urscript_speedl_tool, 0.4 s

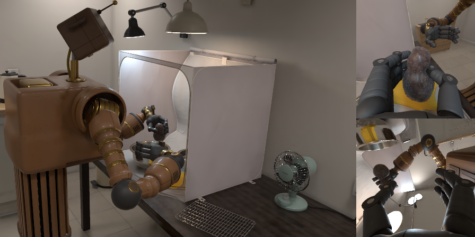R -114 572 1466, -57 8 82, -82 -15 -56, 85, tips 0 -52 145, 23 51 147, 0 51 147, -23 51 147. L -61 547 1671, 39 14 -91, -91 22 -36, 20, tips 0 20 144, 23 -18 146, 0 -18 146, -23 -19 146. Camera 816, 2 28 96, 100 -6 0

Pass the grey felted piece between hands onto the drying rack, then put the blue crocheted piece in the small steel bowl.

speedl(in_tool([-0.049, -0.063, 0.087, 0.34, -0.16, -0.46]), a=5) # right
rq_move(81) # right
set_thumb([0.000, 0.000, 0.000]) # right
set_index([0.000, 0.000, 0.000]) # right
set_middle([0.000, 0.000, 0.000]) # right
set_ring([0.000, 0.000, 0.000]) # right
speedl(in_tool([0.117, 0.143, 0.016, 0.06, 0.66, -0.08]), a=5) # left
rq_move(244) # left
set_thumb([0.000, 0.000, 0.000]) # left
set_index([0.000, 0.000, 0.000]) # left
set_middle([0.000, 0.000, 0.000]) # left
set_ring([0.000, 0.000, 0.000]) # left
